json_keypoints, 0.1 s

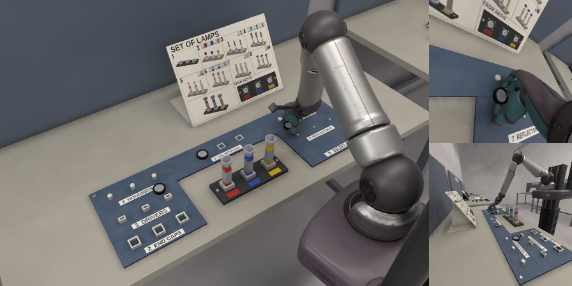R 535 -302 -2, 0 0 -100, 79 -61 0, 27, tips 16 17 107, 16 75 108, 6 44 74, -10 40 66, -21 39 60. Camera -89 574 962, 55 -46 -70, -67 -75 -3
{"arm": {"points": [534.6, -302.7, 117.9, 516.2, -288.0, -2.1, 553.4, -317.0, -2.1], "thumb": [16.0, 17.5, 106.8], "index": [16.4, 75.3, 108.1], "middle": [5.9, 43.9, 74.4], "ring": [-9.8, 40.4, 65.6], "little": [-21.3, 38.9, 60.1]}}

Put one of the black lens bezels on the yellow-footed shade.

{"arm": {"points": [534.4, -302.4, 113.2, 518.4, -289.4, -6.8, 551.2, -315.1, -6.8], "thumb": [17.0, 22.5, 106.8], "index": [17.4, 70.3, 108.1], "middle": [5.9, 43.9, 73.8], "little": [-20.9, 38.9, 60.4]}}
